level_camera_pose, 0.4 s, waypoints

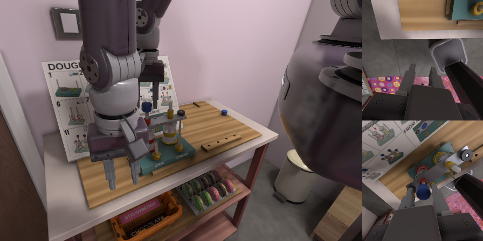R -87 232 505, -1 100 0, 99 1 15, 39. L -95 289 268, -1 100 0, 93 1 38, 33. Base. Camera 438, 3 49 87, 100 -7 0
R478558376499600500599501515039 L476572317499600500593501538033 B500500500

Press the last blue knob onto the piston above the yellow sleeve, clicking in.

R479555376500600499599500515039 L477572317500600500592500538033 B501500500
